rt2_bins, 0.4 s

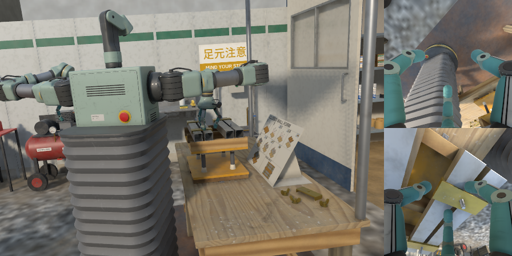R 389 -286 237, -1 5 -100, -29 96 5, 62, tips 0 -39 146, 33 19 146, -34 20 147. L 350 424 314, 0 0 -100, 100 6 0, 84, tips 0 50 147, 43 -25 147, -43 -25 147. Base. Camera -1031 -499 537, 96 20 -21, 19 -98 -7

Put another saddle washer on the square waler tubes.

0 126 134 128 128 128 128 145 128 128 128 128 128 128 128 128 128 128 128 128 128 128 128 104 128 128 128 128 128 128 128 128 128 128 128 128
